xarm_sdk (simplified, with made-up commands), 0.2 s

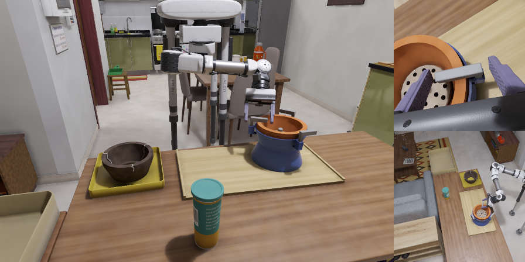R 746 137 171, 69 -24 -68, -34 -94 -2, 83. Camera 1551 -208 533, -89 12 -44, 14 99 0
arm.set_servo_cartesian([746.3, 137.2, 171.3, -178.2, -47.1, -21.2])
arm.set_gripper_position(642)

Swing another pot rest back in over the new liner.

arm.set_servo_cartesian([745.5, 138.4, 186.3, -178.2, -47.1, -21.7])
arm.set_gripper_position(665)
